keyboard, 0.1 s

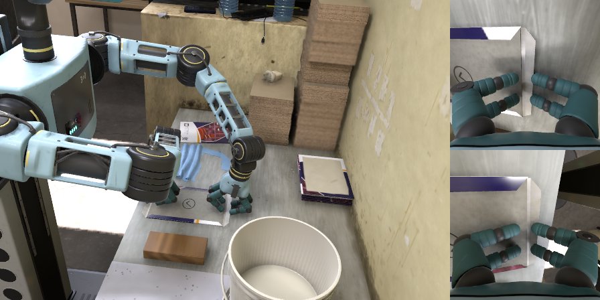R -159 773 900, -18 98 2, -98 -18 10, 13, tips 19 -14 107, 19 16 109, -19 16 109, -19 -14 107. L 51 773 877, -20 98 2, 97 20 -10, 15, tips 19 16 109, 19 -16 109, -19 -16 109, -19 16 109. Base. Camera 1528, 3 54 84, 100 -6 0

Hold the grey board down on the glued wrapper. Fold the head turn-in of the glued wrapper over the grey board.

R> z3 L> a2 r1
